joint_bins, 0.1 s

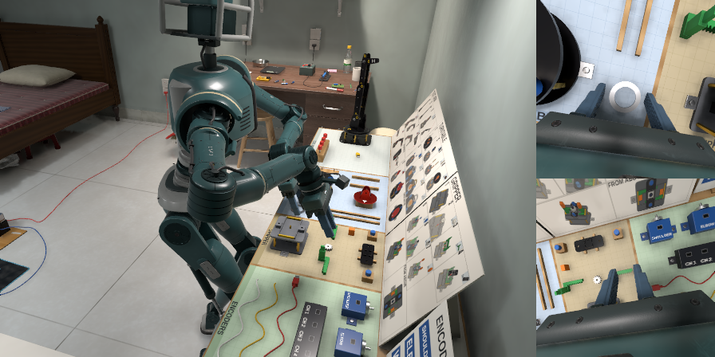R joints 80 86 -90 140 -123 77 76, 364 -334 935, 40 -13 -91, -30 -95 1, 27. L joints 58 17 -99 119 -147 89 88, 314 -14 795, 34 -10 -93, -29 -96 0, 66. Torso joints 392. Base. Camera 188 -1161 1547, 1 87 -49, 100 0 2

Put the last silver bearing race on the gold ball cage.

128 128 128 128 128 128 128 62 128 128 128 128 128 128 128 94 128 128 128 128
